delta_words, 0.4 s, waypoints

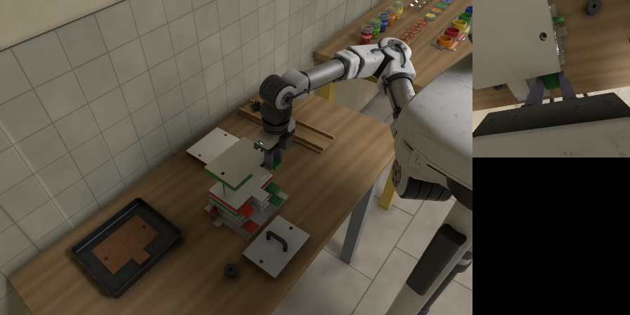R 52 688 674, -4 100 0, 67 3 74, 29. Base. Camera 856, -5 70 71, 100 7 0

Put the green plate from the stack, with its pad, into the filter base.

R down 17 tipaway 0 close 29 B500500500
